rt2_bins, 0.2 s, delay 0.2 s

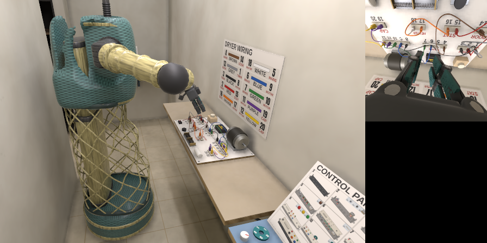R 585 -182 1039, 49 -4 -87, 8 100 0, 26. Base. Camera 347 -1450 1589, 9 89 -45, 100 -9 3

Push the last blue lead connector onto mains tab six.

1 128 128 128 128 128 128 195 128 128 128
